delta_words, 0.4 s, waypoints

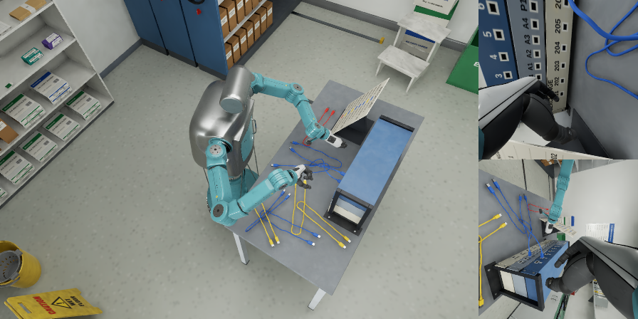R 195 1334 682, 62 76 -20, 30 0 95, 15, tips 15 26 124, 15 68 125, 6 44 74. L 432 1624 1083, 49 71 51, -72 0 69, 46, tips 15 -5 124, 15 -88 126, 6 -43 74. Base. Camera 2526, -7 85 52, 100 9 0

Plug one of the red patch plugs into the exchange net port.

R right 0 tipaway 0t500500500i500500500m500500500 L right 32 down 58 away 19 tipaway 1 ccw 9 tipright 1 open 1t500500500i500500499m500500500
